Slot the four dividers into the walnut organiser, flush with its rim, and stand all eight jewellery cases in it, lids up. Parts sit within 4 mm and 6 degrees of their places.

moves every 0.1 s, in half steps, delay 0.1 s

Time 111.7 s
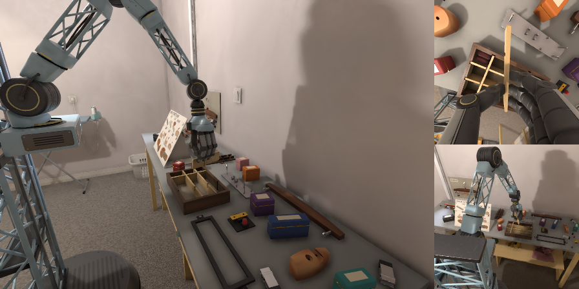C518 R475578454503599487568489428000t500487676i530510678m500511678r470511678e405416465

R471518408497542503500
R475530427498536502500
R482534451498528502500
R489528469498518502500
R495518485498510502500
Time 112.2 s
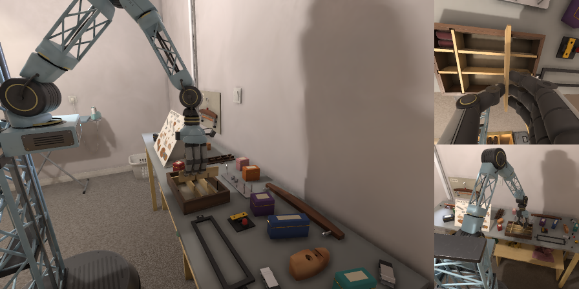C518 R469585437497599486543489411000t500487676i530510678m500511678r470511678e410420461

R497510493500504500500
hold
hold
hold
R498506500
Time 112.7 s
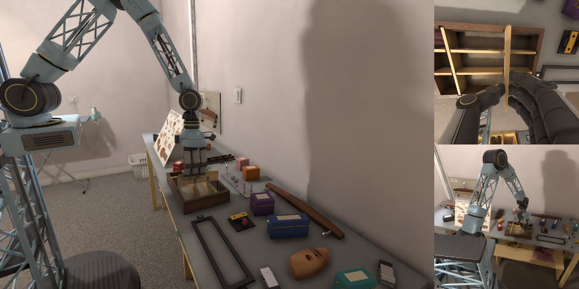C518 R469587436497599486542489410000t500487676i530510678m500511678r470511678e411421461

R498514498500500498500e508506492
R498520498e510508492
R500518500e511510496
R502514502
R504510501500500498500
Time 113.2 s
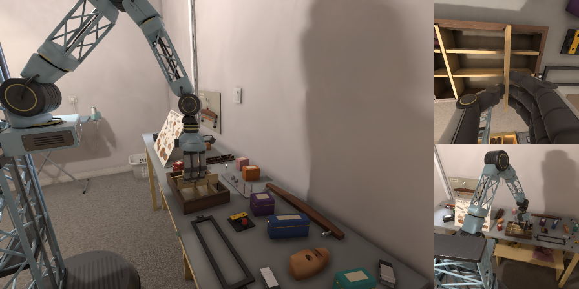C518 R469591436498599486542489410000t500487676i530510678m500511678r470511678e413423460

R502508500501500496500m500485493
R500508500
R498510500503500497500
R498512500503500495500
R497518497503500495500
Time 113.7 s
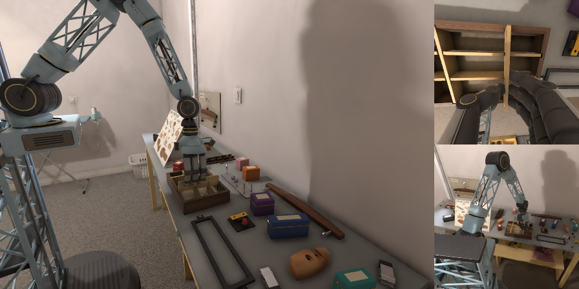C518 R469594435501599488541489410000t500487676i530510678m500510678r470511678e414424458

R494524499503500495500
R496518499503500495500
R498508500
R498504500
R500508500
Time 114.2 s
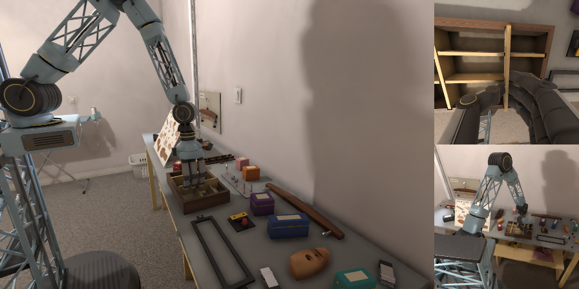C518 R468598435504599490541489409000t500487676i530510678m500510678r470511678e416425455

hold
hold
Rt500521490i500489495m500484492r500488494
hold
Rt500516493i500492497m500488495r500491496
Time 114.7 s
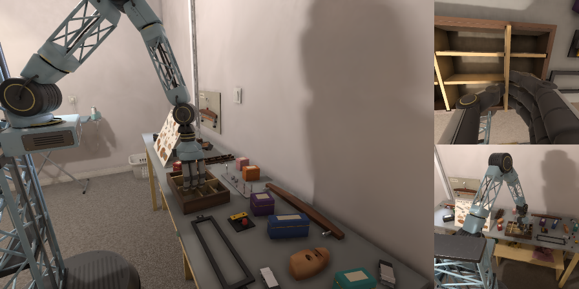C518 R469598435504599490541489409000t500487676i530510678m500510678r470511677e416426455

Rt500506498i500497499m500496499r500497499
R500498500t500499500i500501500m500501500r500501500
hold
R500496500i500501500m500501500r500501500
Rt500500499r500501500
Rt500498499i500503499m500503499r500503500
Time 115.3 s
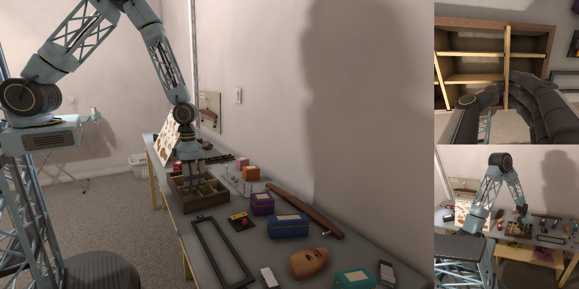C518 R469598435504599490541489409004t500485676i530512679m500513678r470514678e416425455

Rt500497500m500504500r500503500
R498498500t500497500m500503500r500502500
R498486500i500502500
R500472500t500499500
R500466500
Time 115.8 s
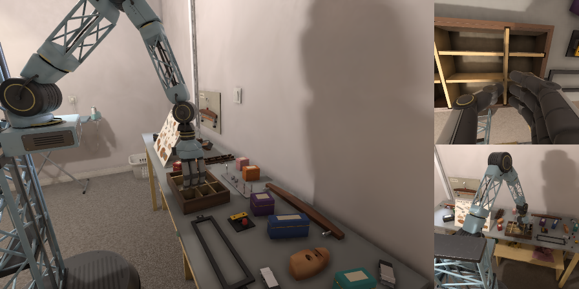C518 R468595435504599490541489409011t500482676i530515678m500516678r470516678e414423455

R500472500
R500484500
R500494500
hold
hold
Rt500496502i500506502m500504502r500506502
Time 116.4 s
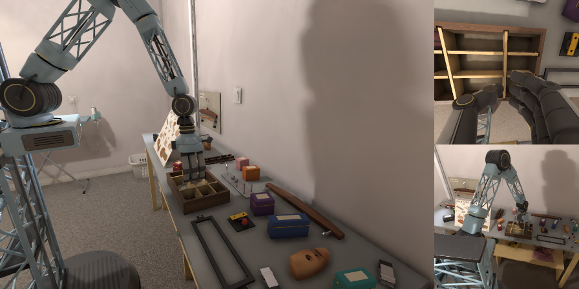C518 R468591435504599490541489409011t500482676i530515678m500516678r470516678e411421455

Rt500480506i500525506m500522506r500521505
Rt500457507i500573500m500548506r500572500
Rt500439501i500594482m500561499r500594482
Rt500446495i500575475m500552493r500577475
Rt500466493m500530493
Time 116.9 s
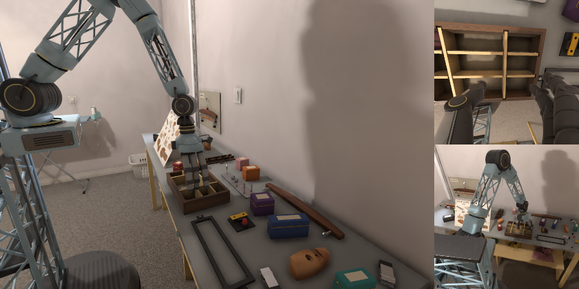C518 R468591435504599490541489409128t500426682i530608669m500578682r470608669e411421455

Rt500482494i500515489r500517487
Rt500489496i500507494r500507494
Rt500494498
R502496498t500501499m500497500
R506490493500500498500t500507500m500493500
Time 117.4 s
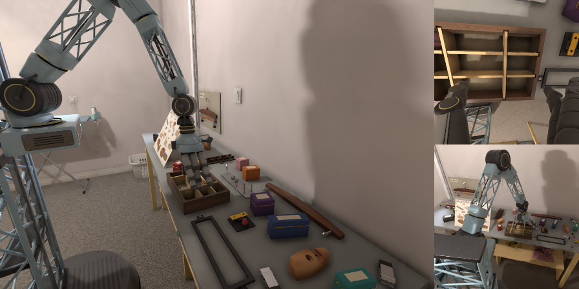C518 R469591435504599490541489409152t500409676i530622660m500589678r470624657e411420455

R511484486501500494500t500509500m500491500
R517480481503502495500t500510499m500490499
R524480477503502495500t500510499m500490499
R527482471504502493500t500508500m500490500
R528486467504502493500t500506500m500490500
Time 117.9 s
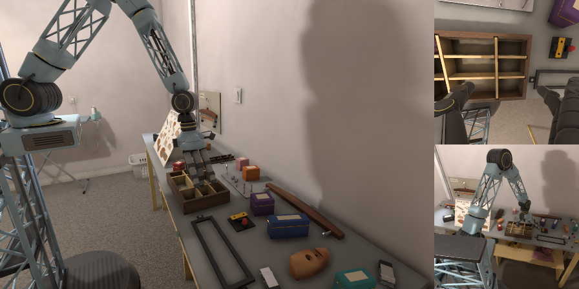C518 R474586430510599492539489409126t500424676i530622660m500573678r470624657e409418449

R531490464504504493500t500506500m500490500
R536494459504504491500t500507500m500489500
R541498452504502491500t500508500m500489500
R547500445507502489500t500508500m500489500
R554504440507504489500t500508500m500489500
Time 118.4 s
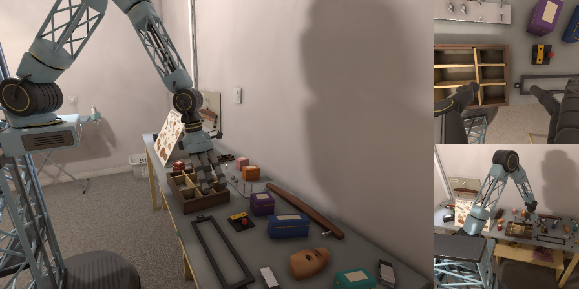C518 R484585418517598496536490407100t500433676i530622660m500556678r470624657e411420436

R559504437505504489500t500508499m500489500
R559506437505502489500t500509499m500488500
R559504437505504489500t500509500m500488500
R557504437504504491500t500510500m500495500
R559502439504502491500t500509500m500495500e510530437
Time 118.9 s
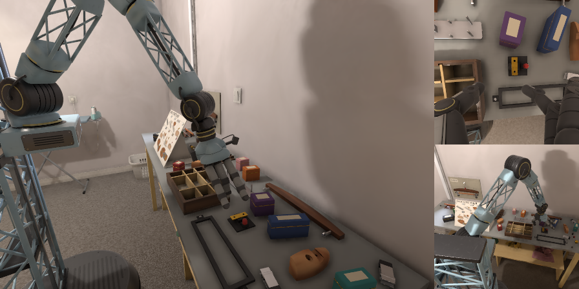C518 R501586401525597499532491406072t500445676i530622660m500540678r470624657e415427420

R559502439503504488500t500510500m500496500e507530434
R559500437503504488500t500511500e507532440
R559502439504504491500t500511500
R559500439504502491500t500505499i500502498m500490498r500498502
R557500439503504488500t500501500i500503497m500499500r500501500
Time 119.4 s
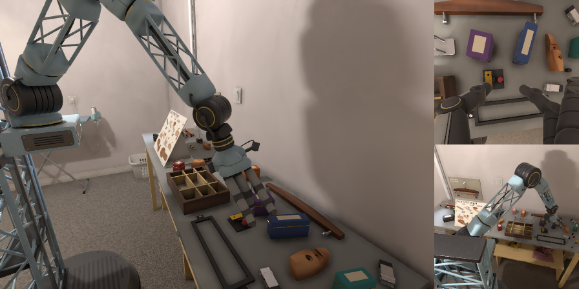C518 R517586385533594502529492405052t500459676i530621660m500534678r470624657e418436405

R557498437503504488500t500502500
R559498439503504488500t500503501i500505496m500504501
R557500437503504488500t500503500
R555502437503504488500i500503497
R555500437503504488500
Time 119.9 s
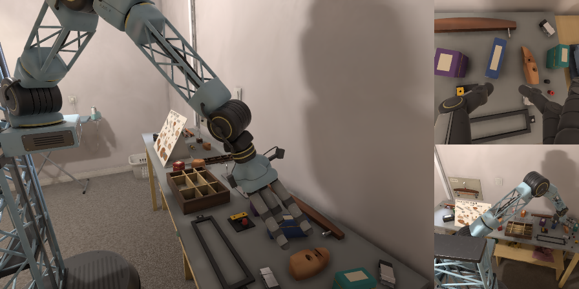C518 R533586368542591503525492403051t500461676i530625657m500535678r470624658e420448392

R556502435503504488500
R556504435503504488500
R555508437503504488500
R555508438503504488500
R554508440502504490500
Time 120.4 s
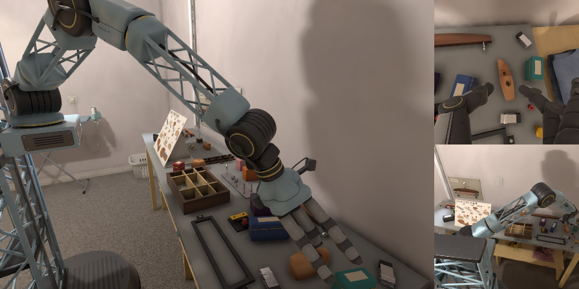C518 R548587350550587504521493402051t500462676i530625657m500535678r470624658e423464382

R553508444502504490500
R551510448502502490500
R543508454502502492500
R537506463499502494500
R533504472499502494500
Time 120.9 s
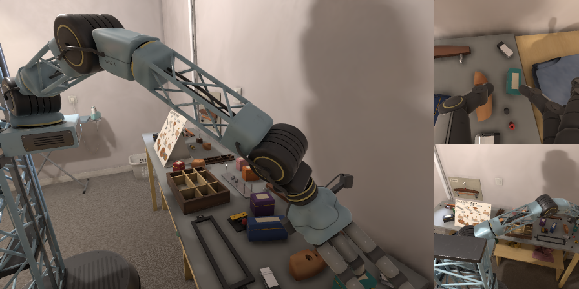C518 R561589337555583505518493402051t500462676i530625657m500535678r470624658e427482377

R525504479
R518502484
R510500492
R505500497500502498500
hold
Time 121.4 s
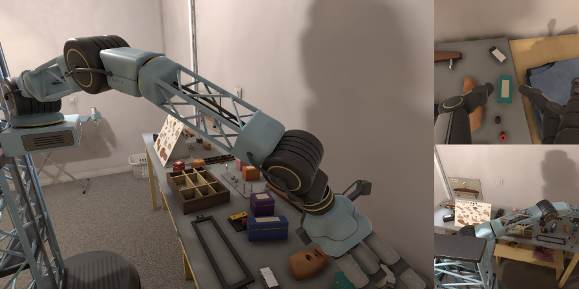C518 R566590333557582504517493402051t500462676i530625657m500535678r470624658e429490377

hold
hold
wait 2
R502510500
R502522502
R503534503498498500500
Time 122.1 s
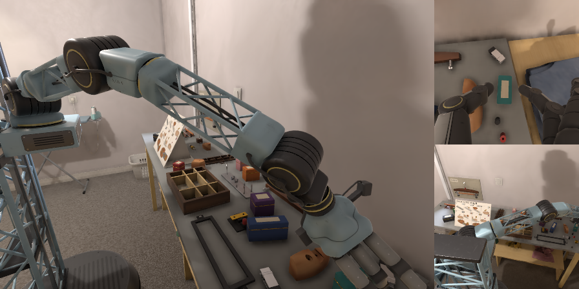C518 R566591333557582504517493402051t500462676i530625657m500535678r470624658e430492377

R503534503t500501500m500498500
R502532502t500505500m500495500
R500522500500500498500m500495500
R498512500t500505500m500495500
Rt500505500m500495500
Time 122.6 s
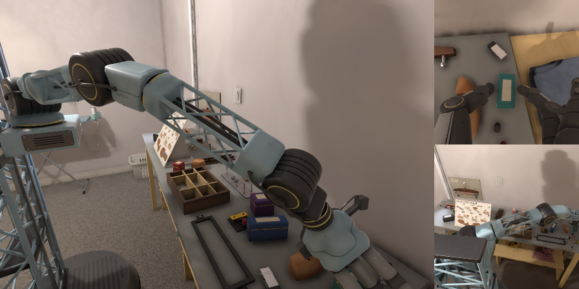C518 R567599333558582504518493402044t500465676i530625657m500532678r470624658e430497376

Rt500505500
Rt500501500
Rt500504499i500497503m500492498r500499501
R500498500t500508498i500493506m500485496r500495504
R500494500t500511497i500493506m500483494r500491507
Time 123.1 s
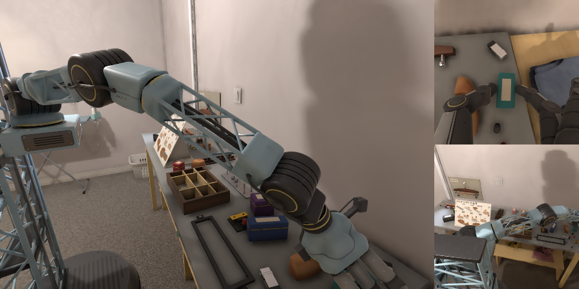C518 R566599333558582504518493402033t500469676i530622659m500525678r470622659e430497376

R500488500t500510497i500492506m500487495r500492506
R500478502t500509498i500492506m500488497r500492506
R500472502t500508498i500492506m500490497r500492505
R500468500i500492505m500491497r500492505
R500472500t500506499i500492505m500491498r500492505
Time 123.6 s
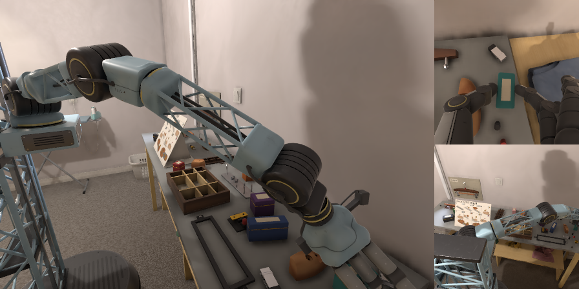C518 R567594333558581504517493402032t500470675i530610669m500525678r470608669e430493376

R498484500i500492505m500492498r500492505
Rt500505499i500492504r500492505
R500500500i500495502m500493498r500495503
Rt500504499i500499500m500495499r500499500
Rt500503499i500503498m500496499r500503498
Ri500506497r500506496
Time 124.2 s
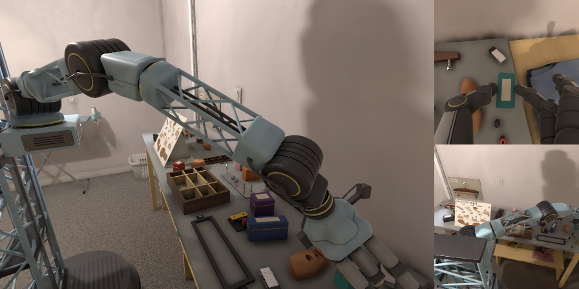C518 R566592333558582504518493402033t500470676i530600674m500526678r470600674e429492377

R497490503500502500500t500502500i500508496m500497499r500508495
R494476509500504500500i500508495r500508495
R491462514500508502500i500506496m500496499r500507496
R485458519500510502500t500503499i500504497r500505497
R482456525500512502500i500503498m500497499r500504498
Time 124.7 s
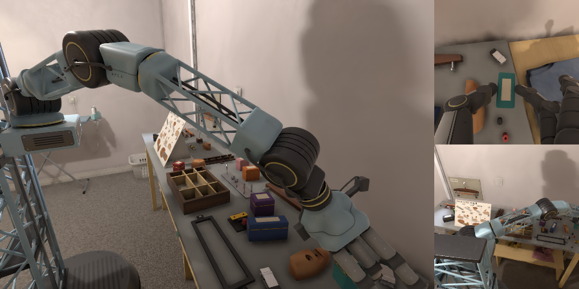C518 R565586335558582502513493401034t500469676i530610668m500526678r470611668e429481379

R477456530500514502500t500502499i500504498r500503498
R470458544500518502500i500504497m500498499r500503498e488412536
R457464562499524504500t500502499m500496499r500502498e487398557
R447470574499528504500t500504499i500499500m500493498r500499500e493396585
R443480581499528504500t500506499i500494504m500491498r500495503e501406605
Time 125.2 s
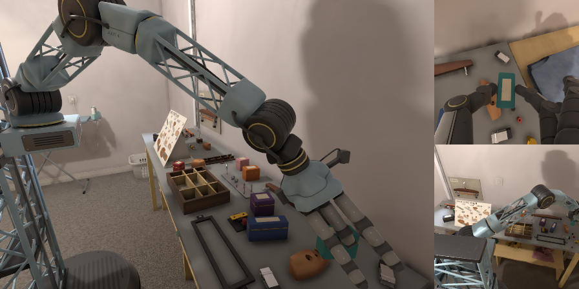C518 R556576347556583492496493400034t500470676i530615665m500527678r470615665e425456392

R441492581501528504500i500492505r500492505
R444496576501528504500i500492505r500492505
R449500573499526504500t500504499i500492505m500494498r500492505
R453502572499524504500t500503499m500496499
R456502568499522504500t500502499i500501500m500497499r500501500
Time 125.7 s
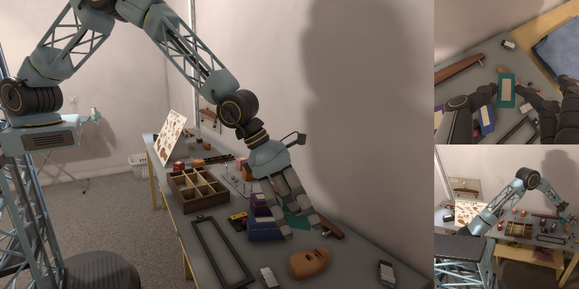C518 R541575367551584479471493404033t500470676i530604671m500526678r470604671e426440421

R457502566499522504500i500506496m500497499r500506496e502480603
R458502567499522504500i500509495r500509495e498484600
R459502567499522504500t500503499m500495498e499490606
R458500567499520504500t500504499i500501500m500493498r500501500e497494614
R458500569500520502500t500505499i500498501m500492498r500498501e494500618
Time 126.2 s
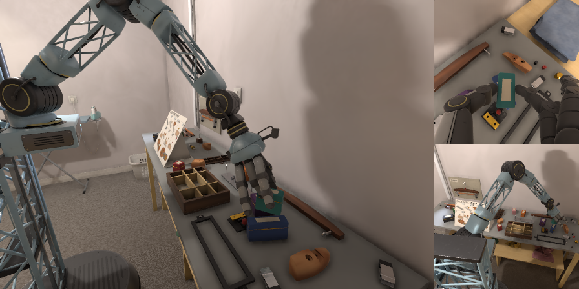C518 R529575385544585470453493412033t500470676i530613667m500526678r470613667e425435447

R458500569502522502500t500506499i500497502m500491498r500497502
R458498568501522504500i500495503r500496503
R458496568499522504500i500493504r500494504
R458496570499522504500t500504499i500495503m500494498r500497502
R457498574499522504500t500503499m500495499r500503498
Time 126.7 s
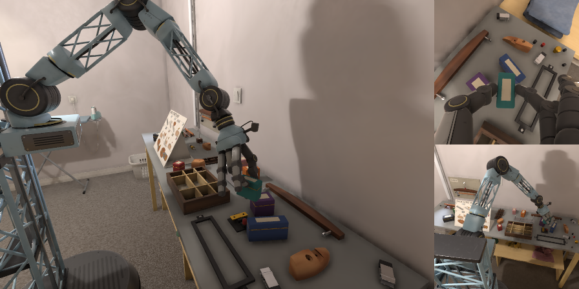C518 R517574402536586463437493423033t500470676i530605671m500526678r470606671e420436476

R452498575499524504500t500502499i500501499m500497499
R452500579502526502500i500504497r500506495
R446506584502528502500i500507495m500497499r500507494
R444514584501530504500t500504499m500494498r500505496e462536604
R448526577501528504500t500505499i500501500m500492498r500496502
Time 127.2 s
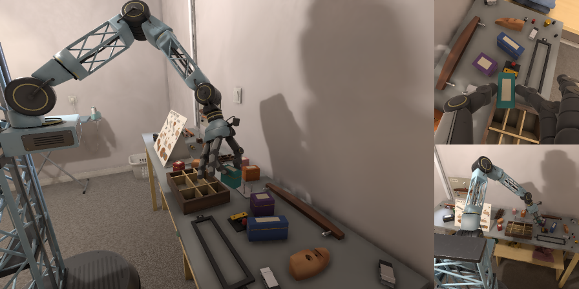C518 R503575423525587457420493440034t500470676i530609668m500527678r470614666e411442504

R460532561501524504500t500506499i500495503r500492505
R472534541501518504500i500492505m500492498r500492505
R484530527502512502500i500493504r500492505
R493520515502508500500t500504499i500494503m500493498r500493504
R497512505t500503499i500498501m500494499r500496502
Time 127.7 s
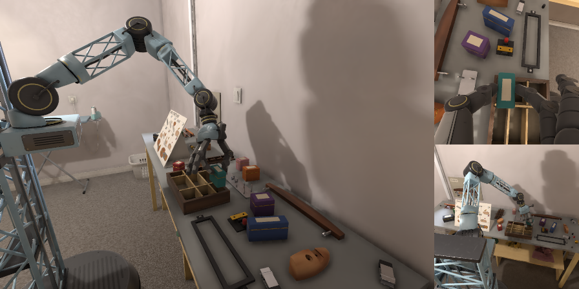C518 R494583435515588455411492455033t500470676i530603672m500526678r470604671e408450516

Ri500503499m500495499r500502499
Rt500502499i500506497m500496499r500506497
Ri500507496r500507496
Ri500507495m500497499r500507496
Rt500503499m500496499
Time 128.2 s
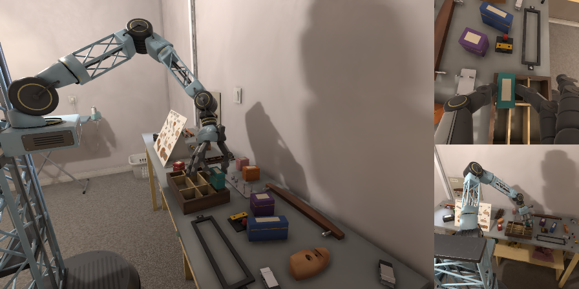C518 R494584436515588455411492456034t500470676i530608670m500526678r470608669e408450516

R500502500502500502500t500504499i500502499m500494498r500502499
R502506500503502505500i500497502m500493498r500498501
R502512500503502503500t500505499i500494503r500497502
R500516498i500495503m500493498r500496503
R501512496i500495503r500495503
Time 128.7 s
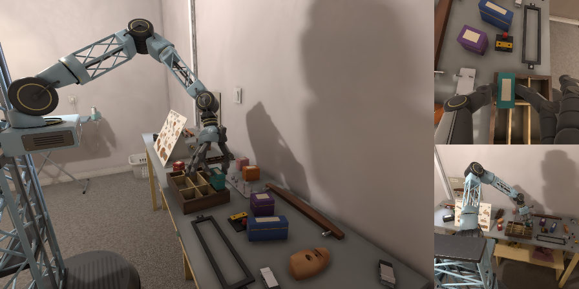C518 R494586436512589457410491457033t500470676i530607670m500526678r470609669e410451514

R503506495i500495503r500496502
R501508496496500499500r500498501
R498514502493500496500t500504499i500498501r500498501
R495522511487500493500m500494498r500498501
R495528513485500493500i500501499
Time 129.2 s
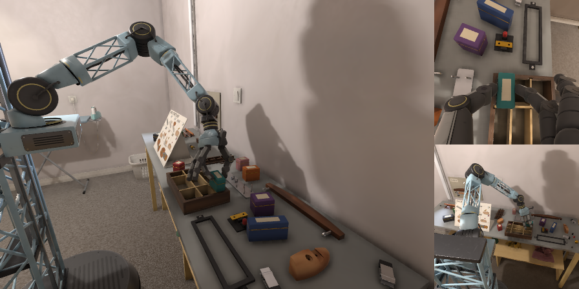C518 R494589435514587454410491457033t500470676i530602673m500526678r470604672e410457519

R495532511489500495500
R497530505493500496500
R498524500t500505499i500499501m500492498r500499500
R500518500i500497502r500497501
R500510500i500496502r500496502
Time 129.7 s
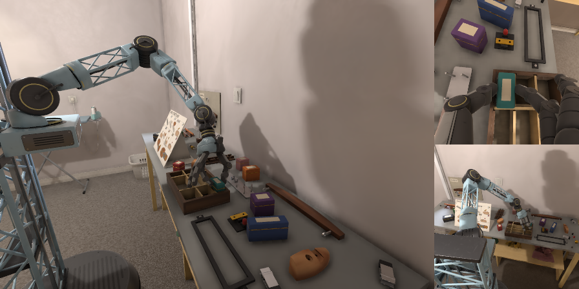C518 R493596437517583447410491458033t500470676i530602672m500526678r470602673e409466526

hold
hold
Rt500503499m500494498r500500501
R500502500t500501500i500501500m500498500r500501500
Rt500499500m500501500
R500500500r500500499
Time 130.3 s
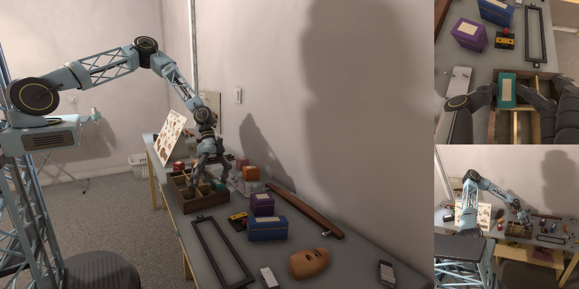C518 R493597437518583447410492458034t500471675i530600674m500528679r470600674e409466526

Rt500498500
Rt500498500m500500499
Rt500496500m500502499
Rt500496500
Rt500496500m500502500
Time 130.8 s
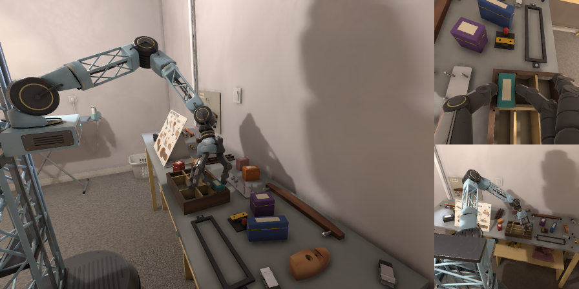C518 R493597437517583447410492458038t500468675i530600674m500529678r470600674e409466526

Rt500498500i500510494m500502500r500510494
Rt500500501i500516490r500514492
Ri500516490r500515491
Ri500514490r500512492
Ri500510492r500511492
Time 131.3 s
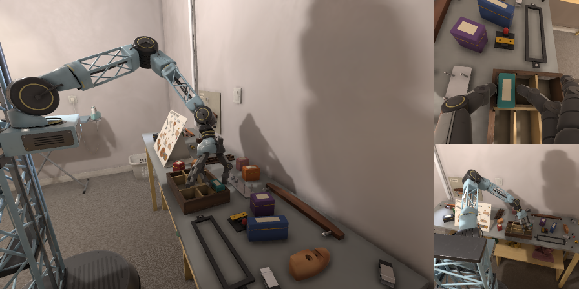C518 R493597437517583447410491457042t500466676i530616664m500532678r470614665e409466526

Rr500508494
Rr500505496
Ri500502498
Ri500501499
R498498500
R498486500
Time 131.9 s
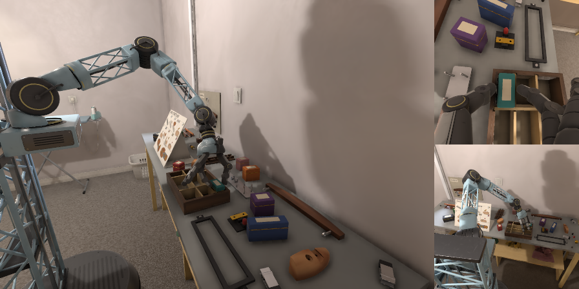C518 R493597437517583447410491458042t500466676i530624657m500532678r470624657e409466526

R500474500
R509470496497502497500
R518472492495506495500t500498500m500502501
R529476488493510494500t500494500m500505501
R537482480491510494500t500491500m500508500
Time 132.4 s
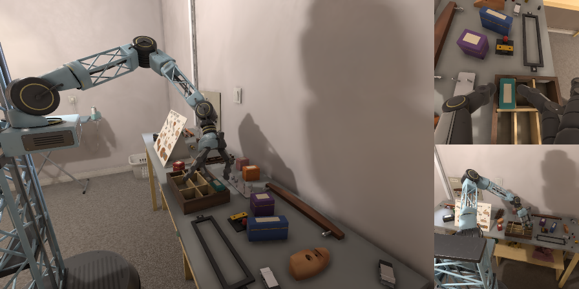C518 R496590436517582445408493460044t500466676i530624657m500533678r470624657e407466528

R551490473489510493500t500489500m500510500
R561496466489510493500t500488500m500511500
R573500459490512492500t500488500m500512500
R582502455488512491500t500489500m500511500
R582506455488512491500e550580470
